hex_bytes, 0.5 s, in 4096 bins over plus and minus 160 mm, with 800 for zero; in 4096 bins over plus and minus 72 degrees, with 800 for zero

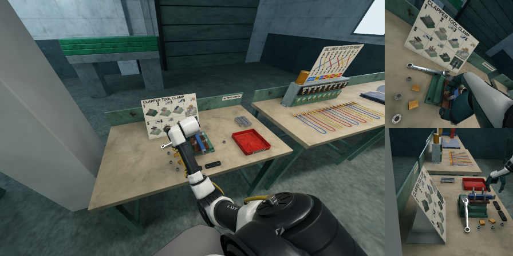R -27 531 512, 1 100 1, -4 -1 100, 42, tips 15 17 125, 23 74 125, 6 75 125, -10 41 66, -22 39 60. Base. Camera 1568, 0 65 76, 100 0 0

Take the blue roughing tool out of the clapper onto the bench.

6438A1814809801B4BA4A8028227FB8037EC80080C8017F98007F37FC7F87FF811800800800
